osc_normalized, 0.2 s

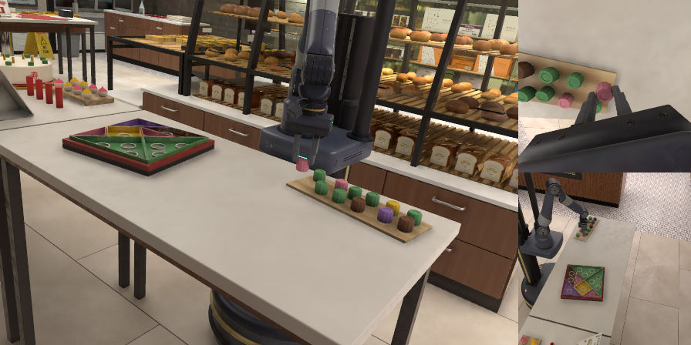R 347 193 901, 0 -1 -100, 36 -93 0, 32. Base. Camera 1285 745 1269, -75 -55 -36, -62 78 11

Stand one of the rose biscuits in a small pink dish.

[0.101, -0.242, 0.095, 0.000, 0.000, 0.000, 0.51, 0.000, 0.000, 0.000]
